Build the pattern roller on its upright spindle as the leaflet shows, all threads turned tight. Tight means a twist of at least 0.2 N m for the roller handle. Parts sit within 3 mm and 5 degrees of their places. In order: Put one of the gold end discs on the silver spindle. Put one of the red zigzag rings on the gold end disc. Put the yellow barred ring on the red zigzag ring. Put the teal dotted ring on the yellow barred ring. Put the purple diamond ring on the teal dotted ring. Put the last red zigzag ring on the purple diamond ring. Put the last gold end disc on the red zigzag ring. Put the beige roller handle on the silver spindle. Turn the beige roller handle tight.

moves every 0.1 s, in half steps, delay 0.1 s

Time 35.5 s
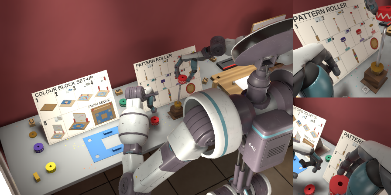C544 R559796598475591466420500560041t521526653i534588654m509586654e707749580 L520828574542591502505500400033t523479638i523405640m509446592e496818440

R494504489
R494504489
R495502491
R495504491
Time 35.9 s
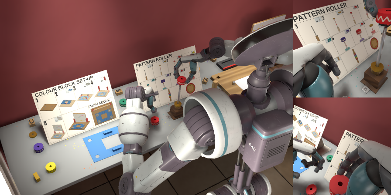C544 R558797596475591466420500560041t521526653i534588654m509586654e706750581 L520828574542591502505500400033t523479638i523405640m509446592e496818440

R494504489
R496506489
R498506492
R499508496
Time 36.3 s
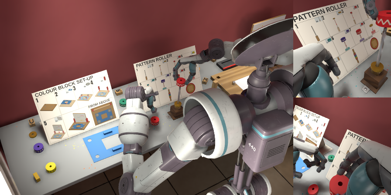C544 R557798593475591466420500560041t521526653i534588654m509586654e706751581 L520828574542591502505500400033t523479638i523405640m509446592e496818440

R499510498
R499512498
R500512500
R500512500
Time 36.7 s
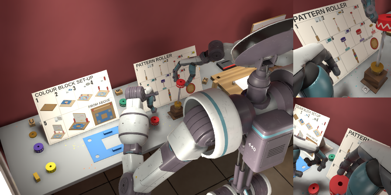C544 R557800593475591466420500560041t521526653i534588654m509586654e706752580 L520828574542591502505500400033t523479638i523405640m509446592e496818440

R500512500
R500510500
R501510502
R501510502
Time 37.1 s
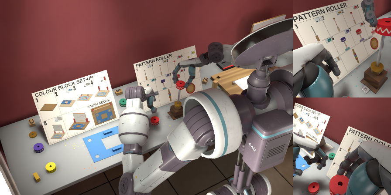C544 R557803593475591466420500560041t521526653i534588654m509586654e705753580 L520828574542591502505500400033t523479638i523405640m509446592e496818440

R500510500
hold
hold
hold
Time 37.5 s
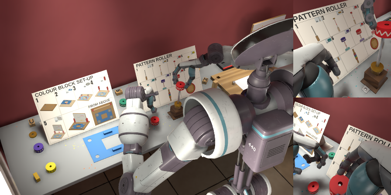C544 R557804593475591466420500560041t521526653i534588654m509586654e705754580 L520828574542591502505500400033t523479638i523405640m509446592e496818440

hold
R500510500
R500522500
R500542500e497512499
R498556501e497516497
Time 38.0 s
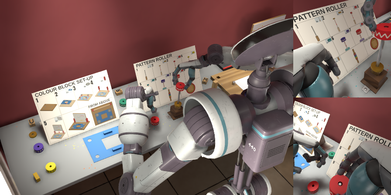C544 R557807593475591466420500560041t521526653i534588654m509586654e705755579 L520828574542591502505500400033t523479638i523405640m509446592e496818440

R498570501
R501570502
R500574500
R500572500
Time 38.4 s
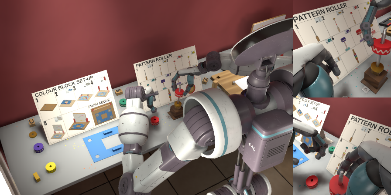C544 R556820593475591466420500560041t521526653i534588654m509586654e704760578 L520827574542591502505500400033t523479638i523405640m509446592e496818440

R500560500
R501546502
R500532500
R500524500t501514497i500494499m499494498
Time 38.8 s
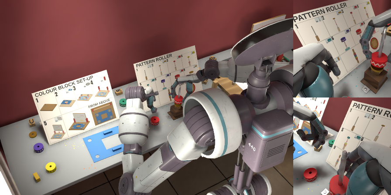C544 R556832593475591466420500560041t521526653i534588654m509586654e703765576 L520827574542591502505500400033t523479638i523405640m509446592e496818440

R500512500t500505500i500498500m500498500
Rt500499500i499500500m500501500
R500500500i500501500
Ri500501500m500501500
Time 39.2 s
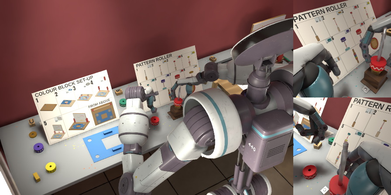C544 R556835593475591466420500560043t521525653i534589655m509587655e702767575 L520827574542591502505500400033t523479638i523405640m509446592e496818440

Rt500500499i500501500m500501500
Rt500497500i500503500m500503500
Rt500494500i500507500m500509500
Rt500492500i500509500m500511500
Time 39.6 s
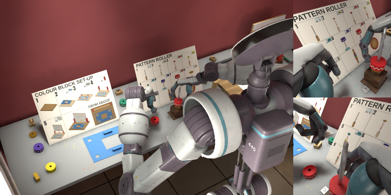C544 R556835593475591466420500560047t521523653i534591655m509589655e702767575 L520828574542591502505500400033t523479638i523405640m509446592e496818440

Rt500495500
hold
hold
hold
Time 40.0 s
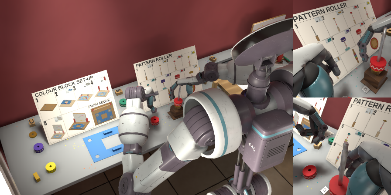C544 R556835593475591466420500560064t521516653i534600655m509600655e702767575 L520828574542591502505500400033t523479638i523405640m509446592e496818440

hold
Lt500501501i500498502m500500501
Lt501507507i501491509m499498514
Lt503518513i503478514m498485539
Lt499527513i507472511m499449556
Lt498526506i508482505m501435545
Lt499516500i507494501m502448519
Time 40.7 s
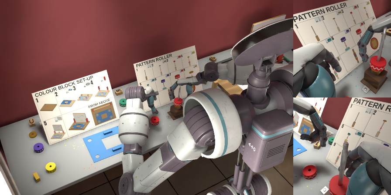C544 R556835593475591466420500560064t521516653i534600655m509600655e702767575 L520828574542591502505500400073t525498652i526380654m507429636e496818440

Lt498506498i504496499m502470502
Lm501486499
hold
R504494505t500498500i500503500m500502500 L491500492500496500500t499497501i500504501m500506500
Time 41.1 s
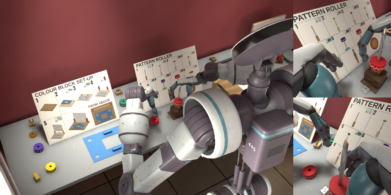C544 R556835593475591466420500560064t521516653i534600655m509600655e702767575 L520828574542591502505500400119t522513652i534371654m509372655e496818440

R511484515 L473502481500492500500t500493502i500509501m500512500
R524470530i500502500e519468507 L449502464500488500500t500490501i500511500
R537460543500498500500m500501500 L424504445500482500500t500489501i500510500m500509500
R554462556500496500500 L403506432500476500500t500490500i500509500m500509500
